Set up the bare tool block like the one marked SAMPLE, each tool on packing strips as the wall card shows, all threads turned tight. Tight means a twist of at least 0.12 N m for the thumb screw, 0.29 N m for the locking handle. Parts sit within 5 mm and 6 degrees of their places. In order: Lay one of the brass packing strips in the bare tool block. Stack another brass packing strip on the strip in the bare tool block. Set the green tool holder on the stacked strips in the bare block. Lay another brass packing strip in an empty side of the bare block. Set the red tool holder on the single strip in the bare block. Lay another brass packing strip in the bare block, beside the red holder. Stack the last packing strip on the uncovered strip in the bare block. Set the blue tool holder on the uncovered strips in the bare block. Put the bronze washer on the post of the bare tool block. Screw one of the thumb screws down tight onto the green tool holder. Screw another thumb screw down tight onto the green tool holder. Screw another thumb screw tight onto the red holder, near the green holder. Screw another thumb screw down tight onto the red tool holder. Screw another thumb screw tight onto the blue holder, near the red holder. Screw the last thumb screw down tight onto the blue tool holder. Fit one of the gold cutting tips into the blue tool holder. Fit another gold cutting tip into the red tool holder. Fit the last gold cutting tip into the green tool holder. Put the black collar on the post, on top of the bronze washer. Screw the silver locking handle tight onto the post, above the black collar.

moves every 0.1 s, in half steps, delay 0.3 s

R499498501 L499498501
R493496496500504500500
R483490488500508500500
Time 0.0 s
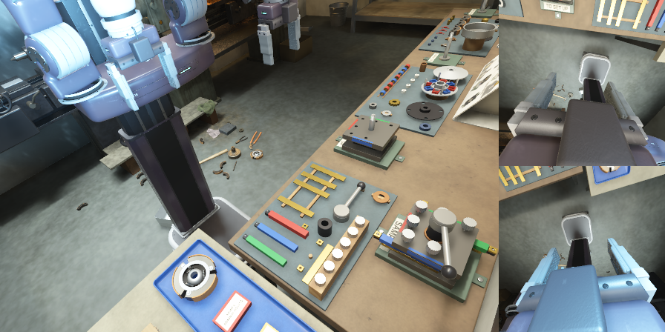C542 R441564387501600500428500430094e393465415 L513574438500600499428500430094e471470469

R467478474500516500500
R448466458500526500500
R437460446500534500500
R435458444499536501500
R444464454499530501500
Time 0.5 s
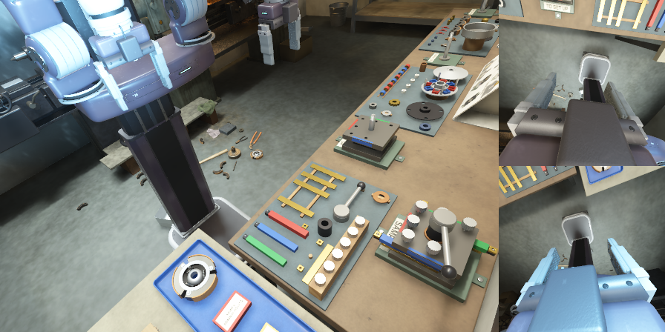C542 R436561383501600500422501437094e390464415 L513574438500600499428500430094e472470469

R461476468499520501500
R479488484499510501500
R492494494
hold
hold
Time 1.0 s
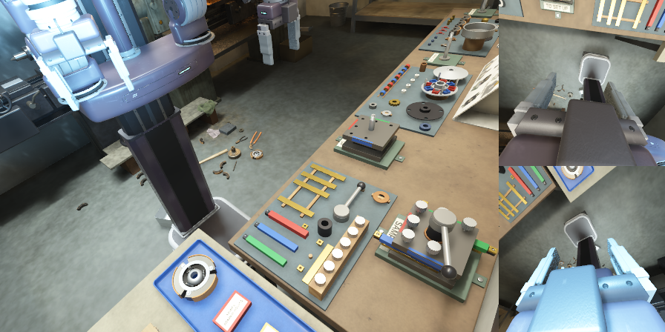C542 R423553371501600500409501458094e383463417 L513574438500600499428500430094e472470469

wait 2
B501500499
B509500491
B522499476
B536497461
B546496450
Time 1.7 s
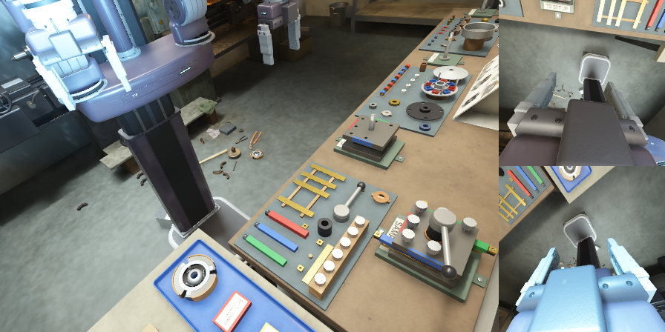C542 R422553371501600500409500459094e383463417 L513574438500600499428500430094e472470469

B552496444
B554496442
B551495445
B544496452
B533497464
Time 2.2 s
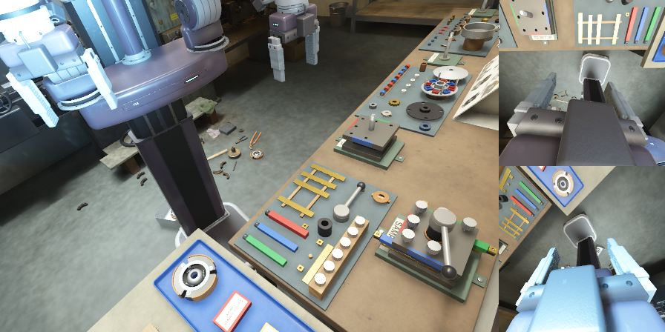C542 R421553353500600500404500473094e388463405 L520574406500600499419500442094e484470443

B519499479
hold
hold
hold
L500500500
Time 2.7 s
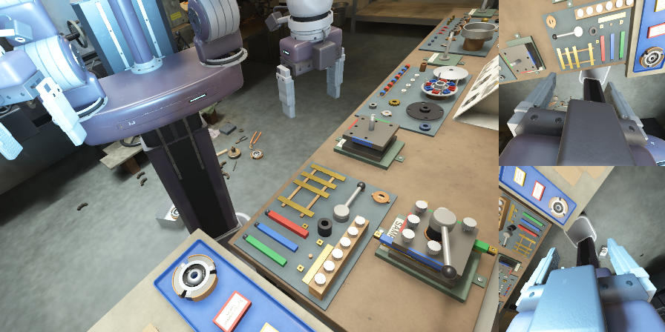C542 R415553334501600500401500488094e391463393 L521574371500600500411500455094e491469415

hold
hold
hold
R499498504
hold
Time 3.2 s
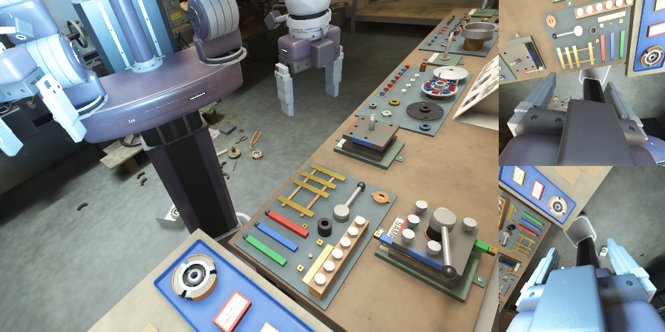C542 R415553336500600500401500488094e391463392 L521574372500600499411500455094e492470415

hold
R500502500 L500502500
R500514500e500514500 L500514500e500516500
R499530501e500532500 L500530500e499532501
R499544501e501544499 L499544501e501542499
